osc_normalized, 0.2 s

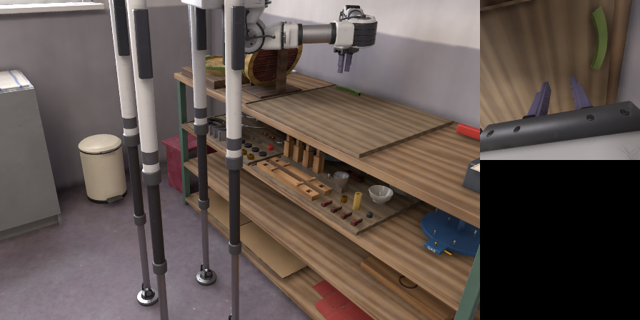R 756 136 957, -1 0 -100, 97 25 -1, 36. Base. Camera -371 -1238 1365, 38 81 -44, 91 -42 2

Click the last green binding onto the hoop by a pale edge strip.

[0.228, 0.236, -0.071, 0.000, 0.000, 0.000, 0.35, 0.000, 0.000, 0.000]
